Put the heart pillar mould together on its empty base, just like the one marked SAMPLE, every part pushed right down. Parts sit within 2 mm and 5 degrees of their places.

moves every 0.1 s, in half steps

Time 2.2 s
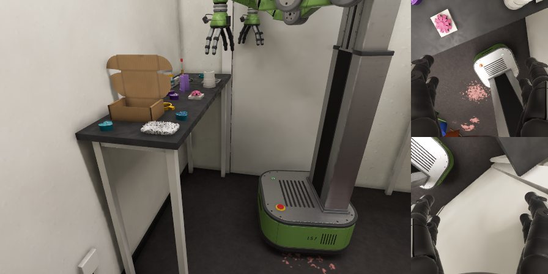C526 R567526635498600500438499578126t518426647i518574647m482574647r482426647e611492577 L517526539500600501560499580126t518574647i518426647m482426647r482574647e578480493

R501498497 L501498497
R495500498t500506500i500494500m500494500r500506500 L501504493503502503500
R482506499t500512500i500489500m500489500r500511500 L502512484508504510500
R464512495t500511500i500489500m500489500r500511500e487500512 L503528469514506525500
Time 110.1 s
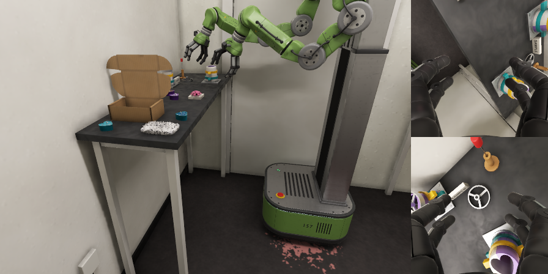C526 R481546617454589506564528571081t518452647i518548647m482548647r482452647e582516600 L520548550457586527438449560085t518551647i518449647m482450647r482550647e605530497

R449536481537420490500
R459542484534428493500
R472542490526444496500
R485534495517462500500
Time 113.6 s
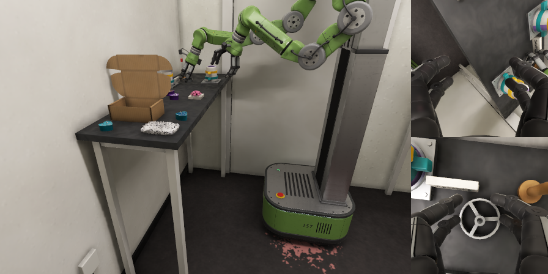C526 R468571614456590505510500599035t518471645i518521643m482539646r482461646e572515599 L520549550457586528438449560085t518551647i518449647m482450647r482550647e605530497

R502472499500502500500m500498500
R502450499500514500500m500497500
R504430499500530500500r500503500
R505412496500544500500m500495500r500504500
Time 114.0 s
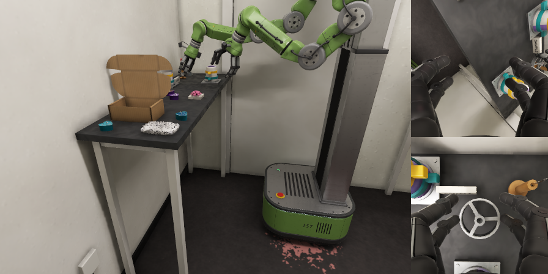C526 R469559614457590511525500597059t518463647i518537647m482540647r482460647e572513598 L520549550457586527438449560085t518551647i518449647m482450647r482550647e605530497

R507402495500556500500r500505500 L502498499
R510400494500562500500m500495500
R519408493501564497500m500494500r500506500
R537422490501566497500
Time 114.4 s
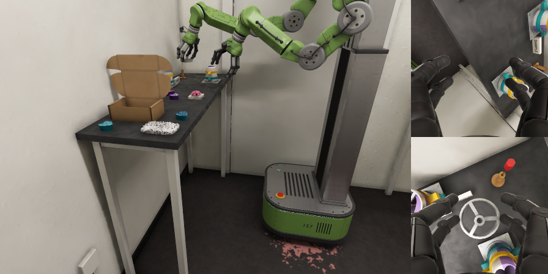C526 R472540614466590528564500577059t518462647i518538647m482540647r482460647e568505594 L520548550457586528438449560085t518551647i518449647m482450647r482550647e605530497

R553438487501566497500r500507500
R569464485502566499500m500493500
R579486481501566497500r500507499
R585498481499568498500m500492499r500508499
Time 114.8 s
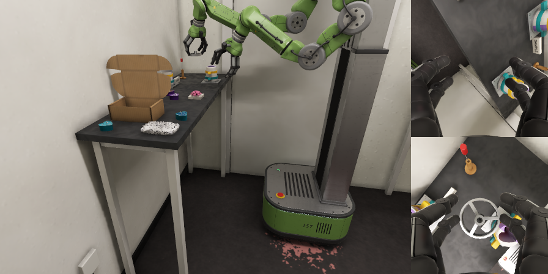C526 R487534611482590540592501540059t518462647i518538647m482540647r482461647e571502588 L520548550457586528438449560085t518551647i518449647m482450647r482550647e605530497

R588500482499568498500
R592508482501566497500r500508499
R589516481500562496500m500492499
R568536486500554496500m500491499r500509499
